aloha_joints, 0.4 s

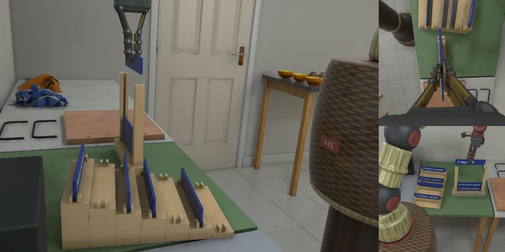R joints 33 37 16 77 7 55 48, 600 -343 1120, -2 13 -99, 100 7 -1, 4. Torso joints 420. Camera 732 587 1207, -30 -91 -28, -95 29 7
[0.585, 0.641, 0.285, 1.340, 0.122, 0.964, 0.839, 0.03, 0.420]

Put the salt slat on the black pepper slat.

[0.600, 0.675, 0.281, 1.306, 0.115, 0.960, 0.830, 0.00, 0.420]
